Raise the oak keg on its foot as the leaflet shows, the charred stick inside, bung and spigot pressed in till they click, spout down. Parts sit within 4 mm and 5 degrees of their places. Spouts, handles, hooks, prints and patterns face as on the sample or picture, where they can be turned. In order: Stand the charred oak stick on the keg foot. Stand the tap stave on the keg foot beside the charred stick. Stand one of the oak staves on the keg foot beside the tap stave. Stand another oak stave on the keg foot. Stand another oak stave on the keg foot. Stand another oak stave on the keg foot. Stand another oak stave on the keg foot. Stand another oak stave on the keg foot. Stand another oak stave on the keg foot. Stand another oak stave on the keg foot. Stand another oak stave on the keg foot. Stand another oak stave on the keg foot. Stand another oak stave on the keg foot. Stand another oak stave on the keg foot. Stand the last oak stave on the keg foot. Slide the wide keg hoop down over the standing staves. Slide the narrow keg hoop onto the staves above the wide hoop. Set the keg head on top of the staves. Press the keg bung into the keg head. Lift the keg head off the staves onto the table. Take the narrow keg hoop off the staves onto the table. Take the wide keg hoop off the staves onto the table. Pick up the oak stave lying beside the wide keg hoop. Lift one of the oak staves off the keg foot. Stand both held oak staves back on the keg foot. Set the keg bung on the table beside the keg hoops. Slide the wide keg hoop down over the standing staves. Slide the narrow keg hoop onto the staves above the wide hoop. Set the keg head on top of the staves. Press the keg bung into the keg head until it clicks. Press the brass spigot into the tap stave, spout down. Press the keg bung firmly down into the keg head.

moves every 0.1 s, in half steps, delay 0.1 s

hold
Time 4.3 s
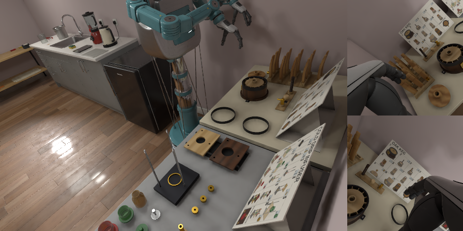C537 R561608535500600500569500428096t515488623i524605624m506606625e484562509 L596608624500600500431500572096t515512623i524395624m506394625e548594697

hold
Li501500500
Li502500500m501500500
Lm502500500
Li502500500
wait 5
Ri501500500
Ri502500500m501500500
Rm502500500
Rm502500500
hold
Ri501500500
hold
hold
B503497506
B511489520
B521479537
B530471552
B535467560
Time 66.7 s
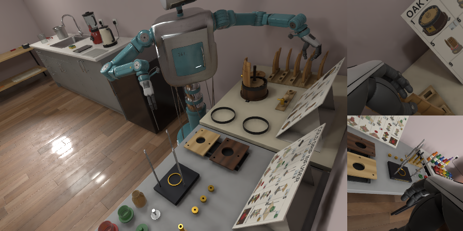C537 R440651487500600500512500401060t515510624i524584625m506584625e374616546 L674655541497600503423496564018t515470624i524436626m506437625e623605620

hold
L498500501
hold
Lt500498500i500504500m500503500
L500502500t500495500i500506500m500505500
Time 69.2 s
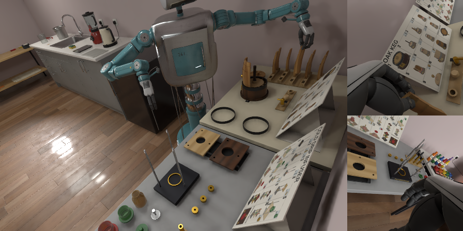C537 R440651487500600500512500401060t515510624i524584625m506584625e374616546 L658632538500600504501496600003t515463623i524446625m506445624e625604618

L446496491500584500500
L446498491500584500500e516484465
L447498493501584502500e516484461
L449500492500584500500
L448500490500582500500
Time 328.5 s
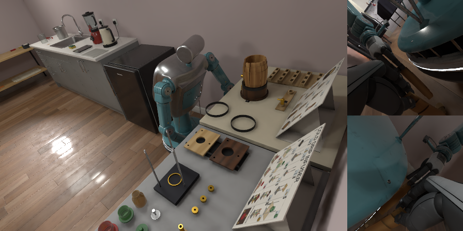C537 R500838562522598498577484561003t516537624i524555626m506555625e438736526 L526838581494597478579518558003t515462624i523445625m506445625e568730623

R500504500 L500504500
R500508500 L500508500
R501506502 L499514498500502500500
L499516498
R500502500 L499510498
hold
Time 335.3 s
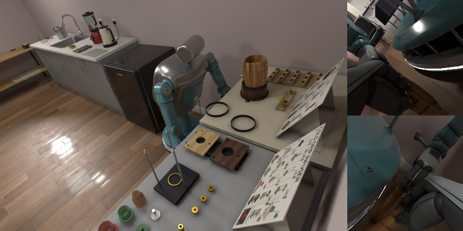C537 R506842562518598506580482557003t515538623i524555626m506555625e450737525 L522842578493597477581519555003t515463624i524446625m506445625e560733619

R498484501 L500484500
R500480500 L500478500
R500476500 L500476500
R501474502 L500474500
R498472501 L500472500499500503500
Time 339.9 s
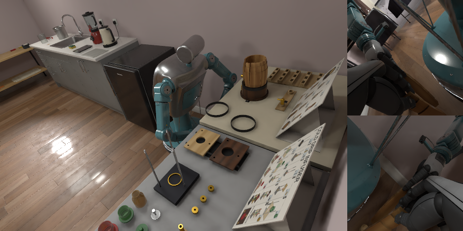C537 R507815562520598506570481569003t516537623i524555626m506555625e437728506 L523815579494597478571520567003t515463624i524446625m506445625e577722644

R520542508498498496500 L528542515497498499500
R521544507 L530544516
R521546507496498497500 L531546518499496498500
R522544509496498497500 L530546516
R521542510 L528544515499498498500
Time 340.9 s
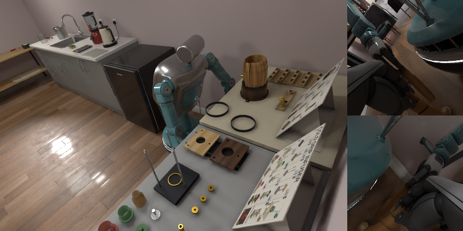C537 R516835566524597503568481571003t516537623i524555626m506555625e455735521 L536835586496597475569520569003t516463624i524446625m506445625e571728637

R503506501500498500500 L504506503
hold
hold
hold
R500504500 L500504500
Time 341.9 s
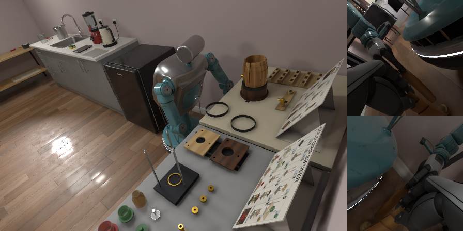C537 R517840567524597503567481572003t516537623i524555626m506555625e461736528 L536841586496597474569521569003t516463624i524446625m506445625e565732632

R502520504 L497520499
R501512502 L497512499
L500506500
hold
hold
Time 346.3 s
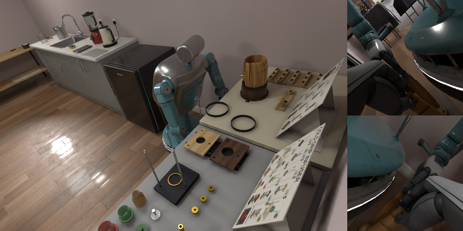C537 R504843560515598515569479569003t516537623i524555626m507555625e459735521 L519843575483597483566524571003t515463624i524446625m506445625e554735618

hold
hold
R500500500 L499500498
R500502500 L499502498
R502504499 L501504497
R503502496 L504502496
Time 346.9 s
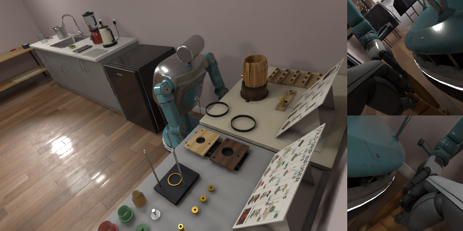C537 R504843560515598515569479569003t516537623i524555626m507555625e459735522 L519844575483597483566524571003t515463624i524446625m506445625e552735618

R504500496 L506500495
R506498495 L506498495
R506498495 L504498496
R504498496499500498500 L503498496499500498500
R503500496 L503498496496500497500
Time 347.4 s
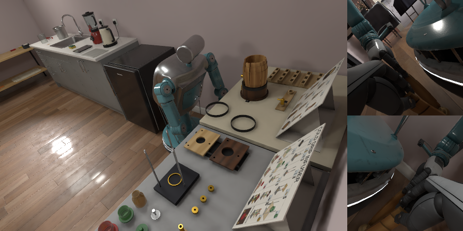C537 R505843559515598515569479569003t516537623i524555626m507555625e460735522 L520844574483597483567524571003t515463624i524446625m506445625e553735617

R503500496499500498500 L504500498
R503500496498500496500 L504502498
R504500496 L503502496499500498500
R503500496499500498500 L503500496
R504500498 L503500496497500499500
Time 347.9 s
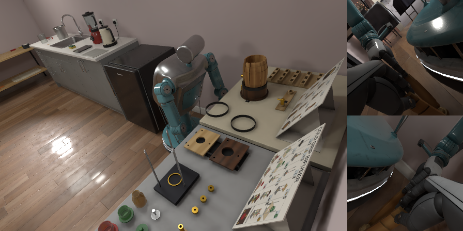C537 R506843557517598513569479569003t516537623i524555626m507555625e460735522 L521844573485597482567524570003t515463624i524446625m506445625e553735617

hold
hold
hold
R498500501499500498500 L501498502
L499498503499500498500
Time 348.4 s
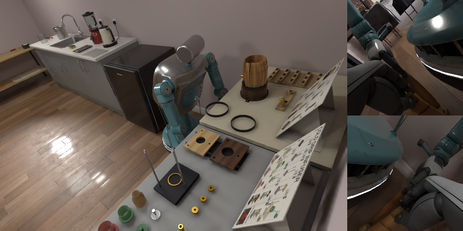C537 R506843557517598513569479569003t516537623i524555626m507555625e460735523 L521844573485597481567524570003t515463624i524446625m506445625e552735617

R494500501497500499500 L498500505498498496500
R491500500496500497500 L498500510498498496500
R487500500496500497500 L498498510497500495500
R487500500495500498500 L501500511e514496511
R488500499494500496500 L498500510497500495500e512498510
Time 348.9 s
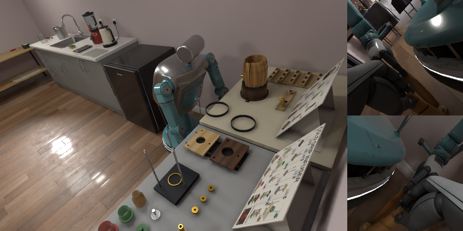C537 R504843558519598510568480570003t516537623i524555626m507555625e456735521 L521844575489597479568522570003t515463624i524446625m506445625e555735620

R488500499 L500498509499500494500e506498513
R491500500496500497500 L499498507500500496500e503498514
R493500499 L500500504e502500508
Le502502504
hold
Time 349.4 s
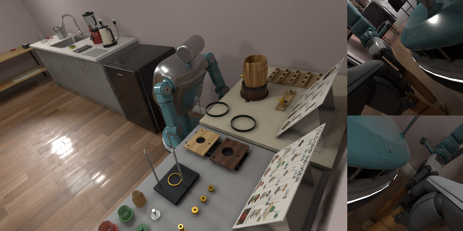C537 R502843557521598506568481571003t516537623i524555626m507555625e453736521 L521844576492597479568521570003t515463624i524446625m506445625e556735623

L501500502
hold
L500500500499500498500
Rt509548468i491467479m497472479
L498500501500500500500
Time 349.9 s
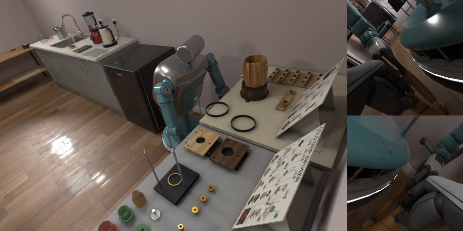C537 R502843557521598507568481571003t516537623i524555626m507555625e453736521 L521844576493597479568520570003t515463624i524446625m506445625e556735623

R501502502 L498502501
R499506503 L496506502
R498510505 L496512502
R496514504498500501500 L495514503
R496514506 L495514503502498499500i492532479m498526482
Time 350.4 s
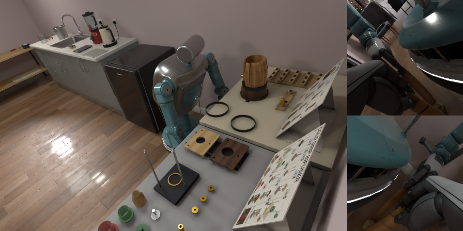C537 R502845558521598507568481571003t516537624i524554626m506554625e455736524 L520845577493597479568521570003t515463624i524446625m506445625e552736621

R497512504 L495510503
R500508504 L496508500
R501506502498500501500
hold
R499500498 L500500500
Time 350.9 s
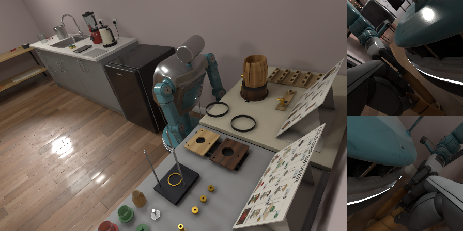C537 R501847559520598506568482571003t516537624i524554626m506554625e457737528 L519847577493598479568520571003t515463624i524446625m506445625e548737619

hold
hold
R501500502
R504500503t508548467m497474480 L498500496
R504500504502500499500 L496500496498500501500
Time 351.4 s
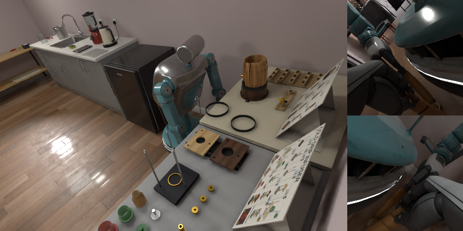C537 R502847559520598505568482571003t516537624i524554626m506554625e457737528 L519848577493598479568520571003t515463624i524446625m506445625e548737619

R504500504 L495500494
R504500504 L496500496
R504500504 L496500497
hold
hold
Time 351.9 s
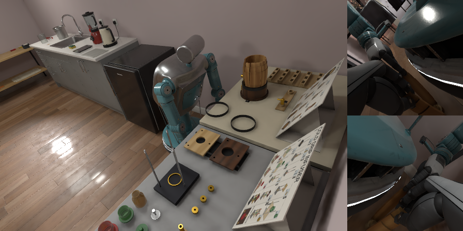C537 R503847560521598506568481571003t516537624i524554625m507554624e458737530 L518848576493597479568520571003t515463624i524446625m506445625e546737618

hold
R500500500502500499500 L499500498
R501498497 L501498497
R504496496503498501500 L504496496502500504500
R507494492504500503500 L508494494503500505500
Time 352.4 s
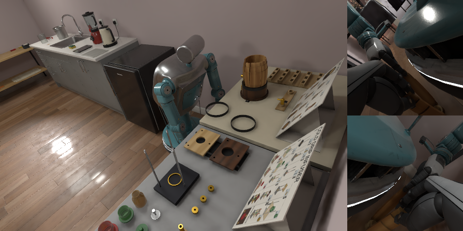C537 R503847559520598507568481571003t516537624i524554625m507554624e459737529 L519847575492598480567520571003t515463624i524446625m506445625e547737618

R509494491504500504500 L509494491503500505500
R511494490504500504500 L511494490503500505500
R513494489506500504500 L512494488504500504500
R513494489506500504500 L512494488504500504500
R511494490504500504500m497474481 L511494490504500504500
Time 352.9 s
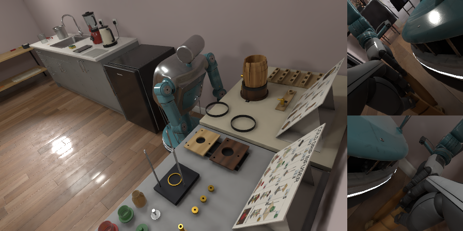C537 R506846557516598511569481570003t516537624i524554625m507554624e462736527 L521846573488598483567520572003t515463624i524446625m506445625e550736615

R511494490504500504500 L509494491503500505500
R507496492 L507496492503500505500
R504498496503500501500
L501498497
L502500499
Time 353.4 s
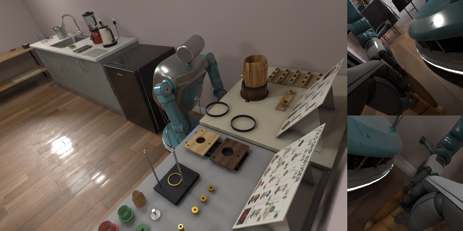C537 R507845555514598513569481570003t516537624i524554625m506554625e464735526 L522845572485598485566521572003t515463624i524446625m506445625e550735613

hold
hold
hold
hold
R500500500 L500500500
R500502500 L501502502
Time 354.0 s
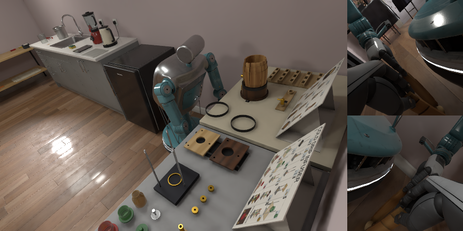C537 R507845555514598513569481570003t516537624i524554625m506554625e464735526 L523845571485598485566521572003t515463624i524446625m506445625e549736613

R499504503 L499502503
L499502503
R498500501 L499500503499500498500
R496498502499500498500 L500500504
L502500504499500498500
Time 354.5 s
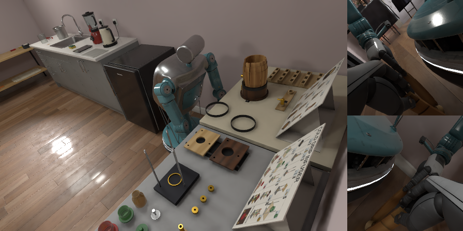C537 R507845556514598513569481570003t516537624i524554625m506554625e464736527 L523846572486598485566520572003t515463624i524446625m506445625e549736613

L500498504
R498500501499500498500
R496500502 L502500504497500499500
L500500504
R498500501498500501500 L500500504499500498500
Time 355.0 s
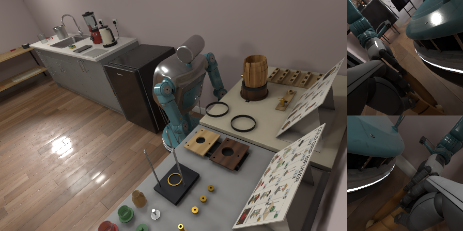C537 R506845556515598512569481570003t516537624i524554625m506554625e463736527 L523846573487598484567521572003t515463624i524446625m506445625e550736615

R496500502497500499500 L500498504
L502498504
R496498500 L502500504499500498500
R496498500497500499500 L499500503
L496498504499500498500
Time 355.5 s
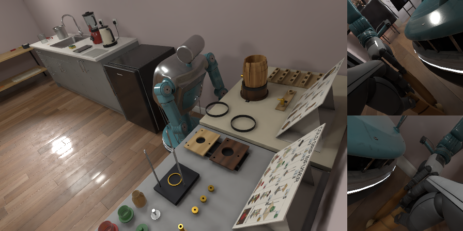C537 R505845556515598510569482570003t516537624i524554625m506554625e461736524 L523846574488598484567520572003t515463624i524446625m506445625e552735617

R496498502499500498500 L497498504498500496500
R495498503499500498500 L498498505
R495498503497500499500 L497498504499500498500
R496498502 L497498504500500496500
R496500500496500497500m497475482 L497498504
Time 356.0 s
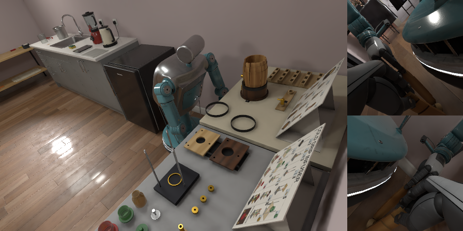C537 R504845556516598509569482570003t516537624i524554625m506554625e459736523 L522845575491598483568518571003t515463624i524446625m506445625e554735620

R494500501 L497498504499500498500
R495498503 L496498502499500498500
R496498502499500498500 L499500503498500496500
L499500503
R498500501
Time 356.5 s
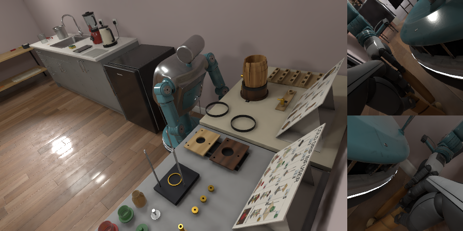C537 R503844557518598507569482571003t516537624i524554625m507554625e456736522 L522845576494598482568517571003t515463624i524446625m506445625e555735622

hold
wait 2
L498500501
R498500501497498499500
R497502504 L496500502499500498500
R496502504497498499500 L495502503496498497500
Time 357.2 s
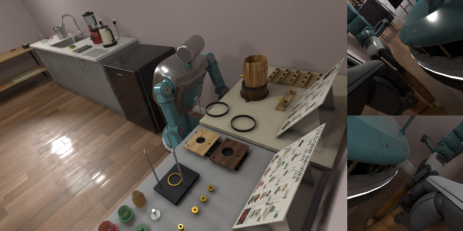C537 R503845557518598506568483571003t516537624i524554625m507554625e456736523 L522845576494598482568517571003t515463624i524446625m506445625e555735622

R497502504 L495502503496498497500
R497502504499498498500 L495502503496500497500
R499502503
R499502503498498501500 L496500502
hold
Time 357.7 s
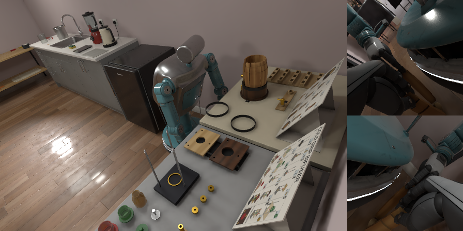C537 R502845558519598505567483572003t516537624i524554625m507554625e456736524 L521845577496598479568518571003t515463624i524446625m506445625e553736624

R500500500500500500500
hold
hold
hold
L500502500
R500502500
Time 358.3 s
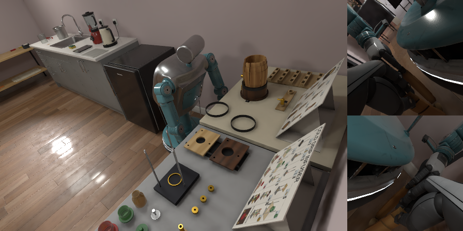C537 R502845558519598505567483573003t516537624i524554625m507554625e456736524 L520845577496598479568518571003t515463624i524446625m506445625e553736624

L500502500
R501504502 L500504500
R501504502 L499504498
R501504502 L499504498
R500504500 L499504498
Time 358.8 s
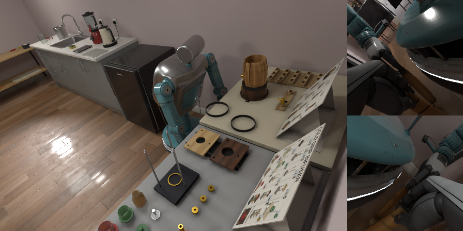C537 R502846558519598505567484573003t516537624i524554625m507554625e457736526 L520846577496598480568518571003t515463624i524446625m506445625e551736622

L498504501
R500502500
R500502500 L500502500
hold
hold
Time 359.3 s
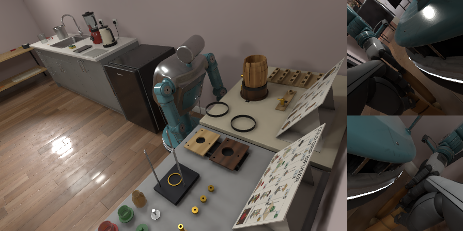C537 R502847558519598505567483573003t516537624i524554625m507554625e458737527 L520847576496598479568518571003t515463624i524446625m506445625e550737621

hold
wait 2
R500502500
L500502500
R501502502
hold
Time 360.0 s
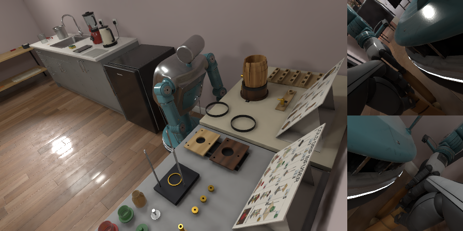C537 R502847558519598505567483573003t516537624i524554625m507554625e458737528 L520847576496598479568518571003t515463624i524446625m506445625e549737621

R501502502m497475483 L500502500
hold
hold
hold
hold
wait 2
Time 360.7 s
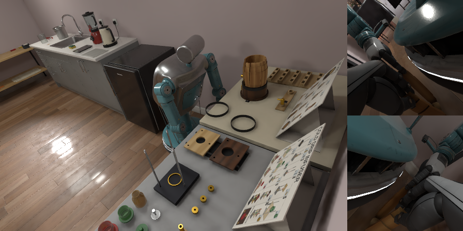C537 R503848558519598505567483573003t516537624i524554625m506554625e459737529 L520848576496598479568518571003t515463624i524446625m506445625e549737620

hold
R501500502 L499500498
L499502498498500501500
R502500504
L498500501
R502500504
hold
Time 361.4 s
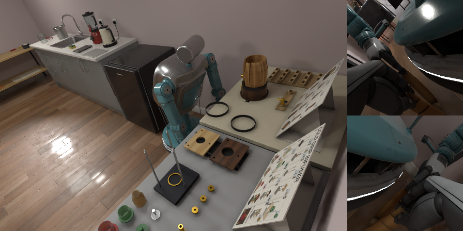C537 R503848559519598505567483573003t516537624i524554625m506554625e459737529 L520848576495598479568519571003t515463624i524446625m506445625e548737620

R501500502 L497500499498500501500
R503500501
R504500503
R502500504 Lt509452468m497527481
R502500504 L500500500498500501500
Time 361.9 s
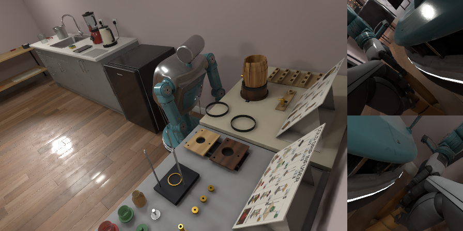C537 R503848559519598505567484573003t516537624i524554625m506554625e460737530 L519848576495597478568519571003t515463624i524446625m507445625e547737620

hold
R501500502 L499502498
R501500502
L497500499
R503500501 L498500501499500503500
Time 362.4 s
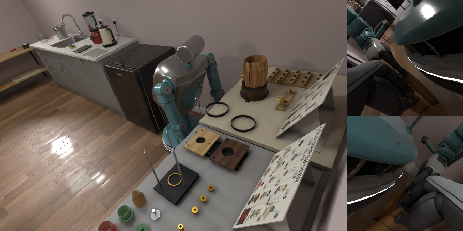C537 R504848560519598505567484573003t516537624i524554625m506554625e460737531 L519848576495597477568520571003t516463624i524446625m507445625e545737619

L500500500
hold
hold
hold
hold
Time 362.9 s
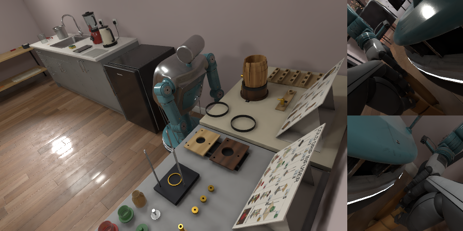C537 R504848560519598505567484573003t516537624i524554625m506554625e460737531 L519848576494597477568521571003t516463624i524446625m507445625e544737618

L500498500
R498498501
R497496499501500497500 L500496500
hold
R500496500 L503496501498500501500
